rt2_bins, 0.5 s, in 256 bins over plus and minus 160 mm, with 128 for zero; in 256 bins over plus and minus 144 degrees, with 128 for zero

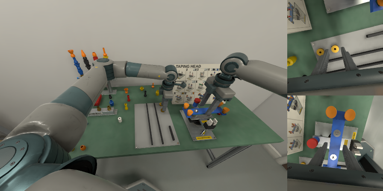R 605 -113 155, 0 0 -100, -86 -50 0, 52. L 606 113 58, 0 0 -100, -91 -42 0, 40. Base. Head 26 42. Camera 132 36 579, 67 33 -67, 44 -90 0

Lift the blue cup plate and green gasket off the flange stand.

0 127 128 115 128 128 128 152 128 128 131 128 128 128 175 128 128 128 128 128
